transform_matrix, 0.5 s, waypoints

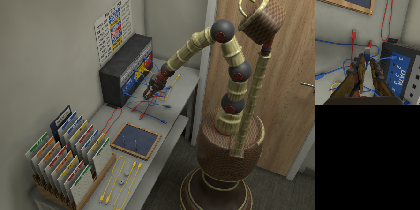R 546 -100 957, 48 -9 -87, 87 -2 48, 13. Camera 165 1292 2308, 16 -69 -71, -98 -22 0
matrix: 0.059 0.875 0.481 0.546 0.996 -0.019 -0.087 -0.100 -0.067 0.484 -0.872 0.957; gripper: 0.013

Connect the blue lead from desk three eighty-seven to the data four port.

matrix: 0.552 0.790 0.267 0.565 0.834 -0.533 -0.145 -0.139 0.027 0.302 -0.953 0.965; gripper: 0.000
